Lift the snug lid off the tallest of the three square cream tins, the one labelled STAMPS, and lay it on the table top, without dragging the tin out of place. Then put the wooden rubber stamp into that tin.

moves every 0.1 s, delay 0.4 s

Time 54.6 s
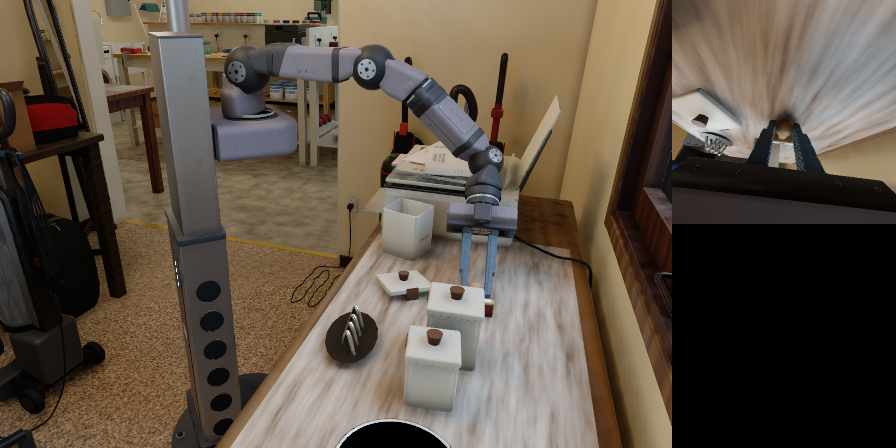C523 R562621449482569430597500475031e517526520

hold
R500488501
R499474502501500499500
R496461507506501497500
R493456513511502495500
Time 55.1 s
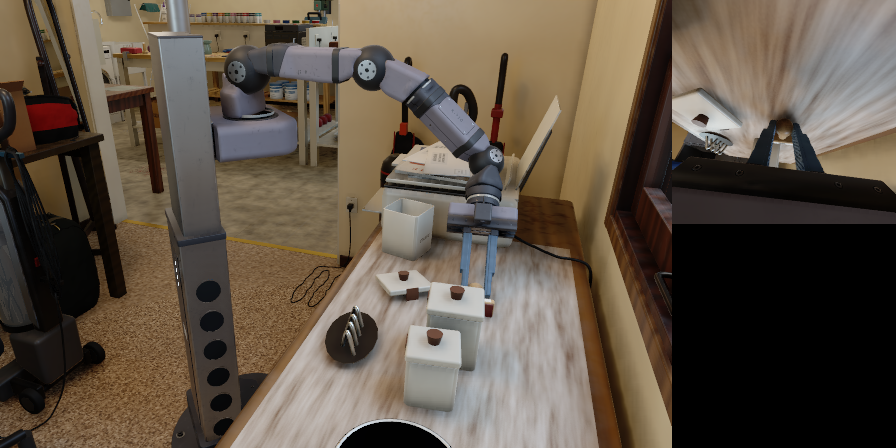C523 R562620449482569430597500475029e517526520

R491460518514503493500
R489469521516504493500
R490477522518504492500
R491481523518503492500
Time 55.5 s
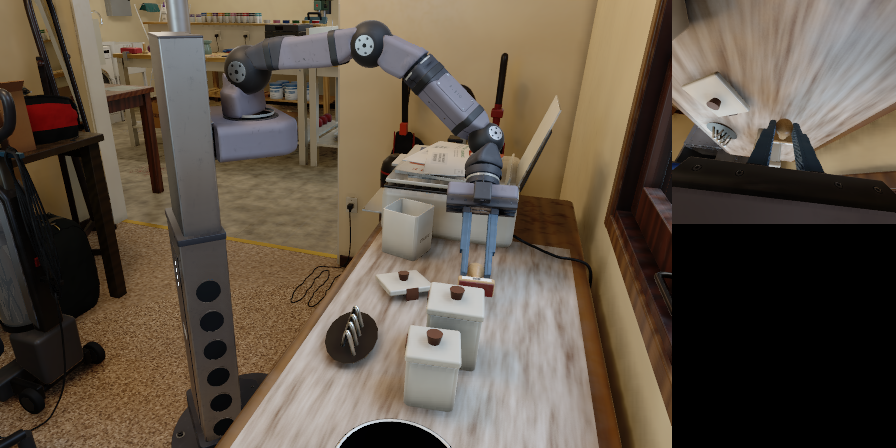C523 R561606452485576436597498474029e514507520

R491483523518503492500
R491483523518504492500
R491483522518504492500
R490484523518503492500
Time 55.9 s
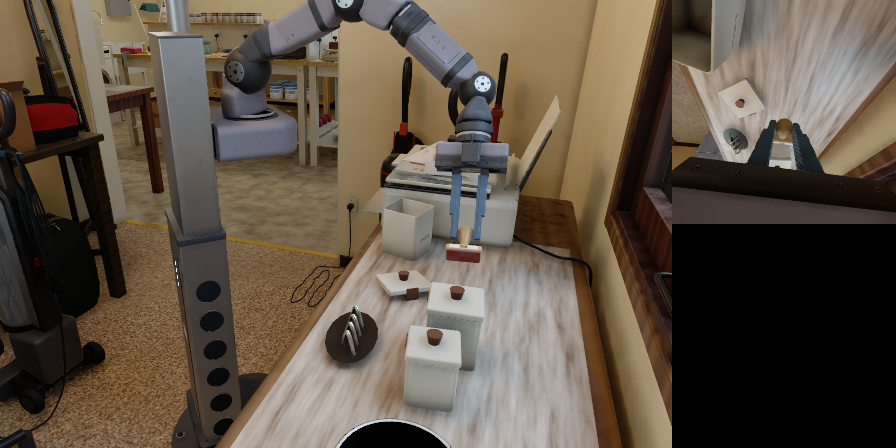C523 R557594461492590458594494468029e504489519

R491484523518503492500
R492483523517503492500
R492483523517503492500
R491483523518503492500
